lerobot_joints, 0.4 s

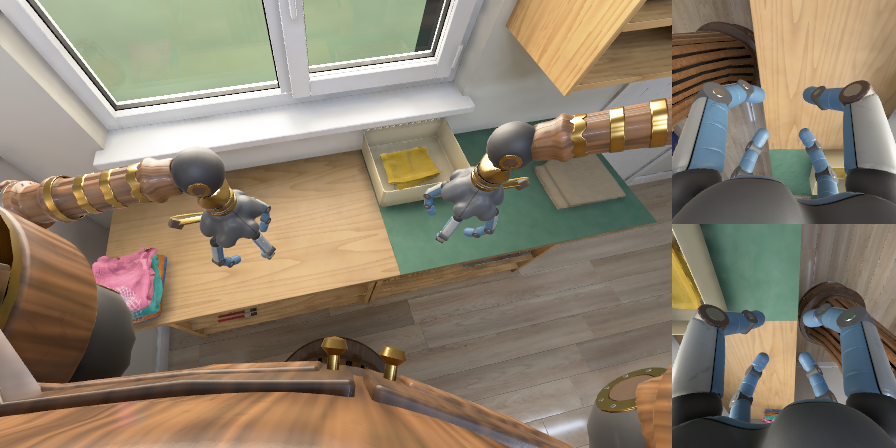R joints 50 106 -123 129 80 -52 -76, 512 -224 1101, 2 4 -100, -90 44 0, 79, tips 0 -50 179, 50 0 179, 0 49 179, -50 0 179. L joints 81 73 -113 147 62 -91 -46, 373 271 1100, 1 -4 -100, 42 91 -3, 80, tips 0 50 179, 49 0 179, 0 -50 179, -50 0 179. Torso joints 552. Base. Camera 100 10 1778, 46 7 -88, 15 -99 0
{"right_j1.pos": 49.8, "right_j2.pos": 105.6, "right_j3.pos": -123.1, "right_j4.pos": 129.1, "right_j5.pos": 80.1, "right_j6.pos": -51.9, "right_j7.pos": -76.0, "right_grip.pos": 41, "right_thumb_x.pos": 0.0, "right_thumb_y.pos": -49.7, "right_thumb_z.pos": 179.0, "right_index_x.pos": 49.7, "right_index_y.pos": 0.1, "right_index_z.pos": 178.7, "right_middle_x.pos": -0.2, "right_middle_y.pos": 49.3, "right_middle_z.pos": 179.2, "right_ring_x.pos": -49.8, "right_ring_y.pos": 0.4, "right_ring_z.pos": 178.8, "left_j1.pos": 81.4, "left_j2.pos": 72.6, "left_j3.pos": -112.6, "left_j4.pos": 147.4, "left_j5.pos": 61.8, "left_j6.pos": -90.9, "left_j7.pos": -46.0, "left_grip.pos": 41, "left_thumb_x.pos": 0.0, "left_thumb_y.pos": 49.7, "left_thumb_z.pos": 178.9, "left_index_x.pos": 49.5, "left_index_y.pos": -0.2, "left_index_z.pos": 179.1, "left_middle_x.pos": 0.2, "left_middle_y.pos": -49.6, "left_middle_z.pos": 178.9, "left_ring_x.pos": -49.5, "left_ring_y.pos": -0.3, "left_ring_z.pos": 179.2, "t1.pos": 552.3, "forward.pos": 0.0, "left.pos": 0.0, "turn_left.pos": 0.0}

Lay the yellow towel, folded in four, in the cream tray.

{"right_j1.pos": 49.8, "right_j2.pos": 105.5, "right_j3.pos": -123.2, "right_j4.pos": 128.9, "right_j5.pos": 80.2, "right_j6.pos": -51.9, "right_j7.pos": -76.2, "right_grip.pos": 40, "right_thumb_x.pos": 0.0, "right_thumb_y.pos": -49.6, "right_thumb_z.pos": 179.0, "right_index_x.pos": 49.8, "right_index_y.pos": 0.1, "right_index_z.pos": 178.7, "right_middle_x.pos": -0.2, "right_middle_y.pos": 48.6, "right_middle_z.pos": 179.2, "right_ring_x.pos": -49.9, "right_ring_y.pos": 0.4, "right_ring_z.pos": 178.7, "left_j1.pos": 81.2, "left_j2.pos": 72.5, "left_j3.pos": -112.5, "left_j4.pos": 147.2, "left_j5.pos": 61.9, "left_j6.pos": -90.9, "left_j7.pos": -45.9, "left_grip.pos": 41, "left_thumb_x.pos": 0.0, "left_thumb_y.pos": 49.6, "left_thumb_z.pos": 178.9, "left_index_x.pos": 49.6, "left_index_y.pos": -0.2, "left_index_z.pos": 179.1, "left_middle_x.pos": 0.2, "left_middle_y.pos": -49.7, "left_middle_z.pos": 178.9, "left_ring_x.pos": -49.7, "left_ring_y.pos": -0.3, "left_ring_z.pos": 179.1, "t1.pos": 552.3, "forward.pos": -35.3, "left.pos": 99.8, "turn_left.pos": -0.2}
